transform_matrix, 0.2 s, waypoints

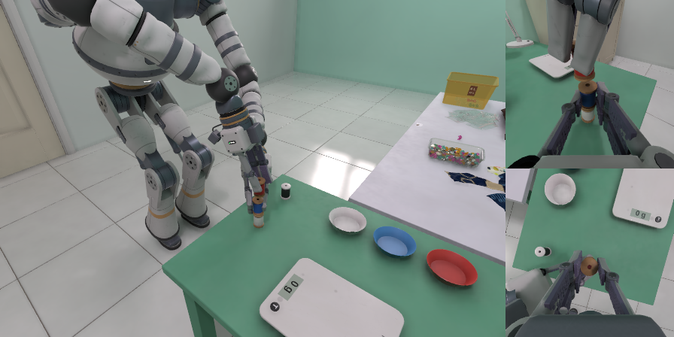R 542 -89 563, 33 9 -94, 26 -97 0, 26. L 532 -86 485, 60 -72 -34, -77 -64 0, 21. Camera 886 -509 945, -55 64 -54, 77 64 -2
right matrix: 0.907 0.260 0.332 0.542 0.244 -0.966 0.091 -0.089 0.344 -0.001 -0.939 0.563; gripper: 0.026
left matrix: 0.217 -0.768 0.603 0.532 -0.265 -0.641 -0.720 -0.086 0.940 -0.004 -0.342 0.485; gripper: 0.021

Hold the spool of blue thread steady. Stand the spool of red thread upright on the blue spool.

right matrix: 0.907 0.260 0.332 0.542 0.244 -0.965 0.091 -0.088 0.344 -0.001 -0.939 0.560; gripper: 0.020
left matrix: 0.217 -0.767 0.604 0.532 -0.265 -0.642 -0.720 -0.086 0.939 -0.004 -0.343 0.485; gripper: 0.017
